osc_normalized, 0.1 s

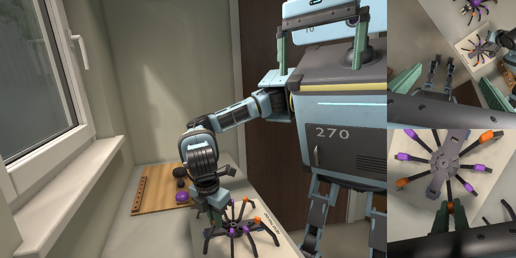R 510 -256 864, -14 1 -99, 5 100 0, 11. L 431 -33 1272, 0 0 -100, 0 -100 0, 110. Base. Camera 888 70 1290, -69 -68 -27, -67 73 -12

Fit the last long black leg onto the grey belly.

[0.000, 0.003, -0.015, 0.000, 0.000, 0.000, 0.89, 0.000, 0.000, 0.000, 0.000, 0.000, 0.000, -1.00, 0.000, 0.000, 0.000]
